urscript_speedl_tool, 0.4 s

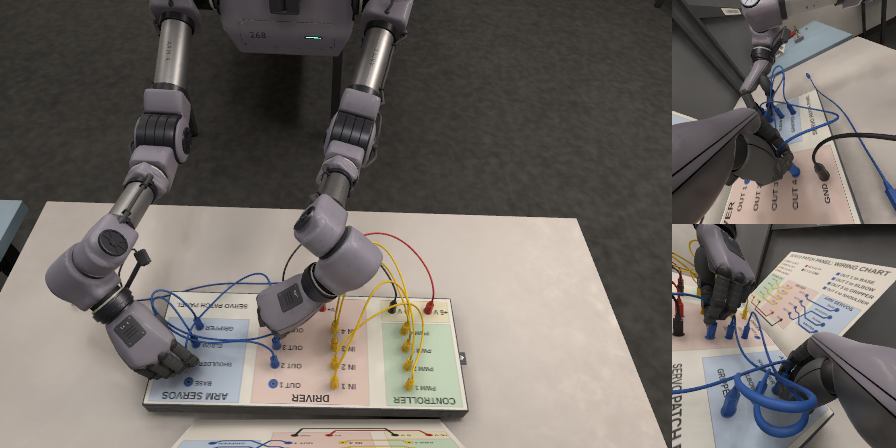R -228 779 302, 35 94 -1, 62 -24 -75, 0, tips 13 46 121, 22 64 127, 5 52 125, -11 49 122, -29 51 110. L -69 755 368, -7 99 9, 94 3 34, 0, tips 16 -49 121, 21 -57 125, 5 -44 120, -12 -42 56, -28 -40 51. Base. Camera 839, 3 79 61, 100 -4 0

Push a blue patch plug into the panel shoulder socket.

speedl(in_tool([0.000, 0.000, 0.000, 0.00, 0.00, 0.00]), a=5) # right
rq_move(255) # right
set_thumb([0.000, 0.000, 0.000]) # right
set_index([0.000, 0.000, 0.000]) # right
set_middle([0.000, 0.000, 0.000]) # right
set_ring([0.000, 0.000, 0.000]) # right
set_little([0.000, 0.000, 0.000]) # right
speedl(in_tool([0.004, 0.012, -0.005, 0.00, 0.00, 0.00]), a=5) # left
rq_move(255) # left
set_thumb([0.000, 0.000, 0.000]) # left
set_index([0.000, 0.000, 0.000]) # left
set_middle([0.000, 0.000, 0.000]) # left
set_ring([0.000, 0.000, 0.000]) # left
set_little([0.000, 0.000, 0.000]) # left
set_base([0.000, 0.000, 0.000])
